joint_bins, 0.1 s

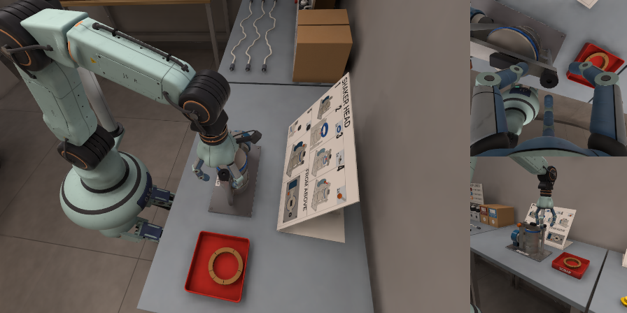R joints 16 3 97 3 70 88, 407 -112 198, 0 0 -100, -26 -97 0, 74, tips 0 -45 147, 39 22 147, -39 23 147. Torso joints 181. Camera 506 -439 731, -11 58 -81, 99 6 -9

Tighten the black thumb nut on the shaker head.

129 124 128 129 128 127 133 128 128 128 128 128 128 128 128 128 128
